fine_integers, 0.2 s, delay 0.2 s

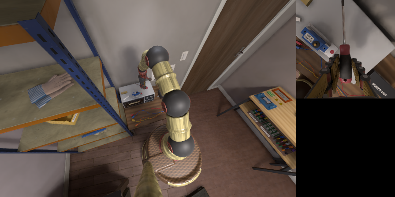R 685 20 96, 0 0 -100, 72 -69 0, 29. Base. Camera 45 172 1003, 46 -15 -88, -30 -95 0
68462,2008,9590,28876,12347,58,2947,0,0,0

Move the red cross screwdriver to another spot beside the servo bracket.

62845,-606,8976,31329,2064,-7,2217,21,1,0
